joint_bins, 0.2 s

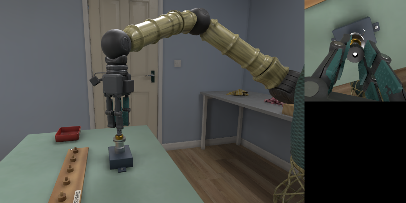R joints 129 20 41 79 134 71 74, 867 -134 136, 0 -1 -100, -62 -78 0, 24. Torso joints 509. Camera 931 462 313, -28 -94 -19, -96 28 0

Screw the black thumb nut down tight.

134 120 113 127 143 121 194 34 128
